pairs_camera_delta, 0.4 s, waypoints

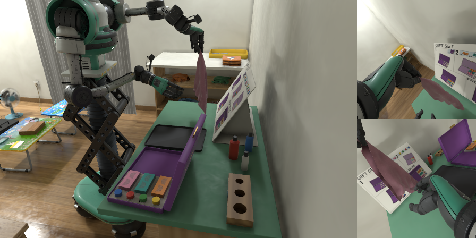R 5 -156 1222, 85 24 47, 35 41 -84, 41, tips 15 19 125, 21 74 125, 4 75 126, -13 75 122, -28 77 109. L 101 -323 1124, 24 79 57, -60 58 -56, 0, tips 13 -41 125, 21 -50 126, 4 -50 126, -13 -47 122, -27 -49 110. Base. Camera 1358, -2 -90 -45

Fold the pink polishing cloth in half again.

R: position x=+0 y=+0 z=+0 grip=+1 thumb thumb_x=+0 thumb_y=+0 thumb_z=+0 index index_x=+0 index_y=+0 index_z=+1 middle middle_x=+0 middle_y=+0 middle_z=+0 ring ring_x=+0 ring_y=+0 ring_z=+0 little little_x=+0 little_y=+0 little_z=+0 | L: position x=+0 y=+0 z=+0 thumb thumb_x=+4 thumb_y=-19 thumb_z=-7 index index_x=-1 index_y=+11 index_z=-4 middle middle_x=+1 middle_y=+6 middle_z=-3 ring ring_x=+0 ring_y=+0 ring_z=+0 little little_x=+0 little_y=+0 little_z=+0 | base forward=+0 left=+0 turn_left=+0.0
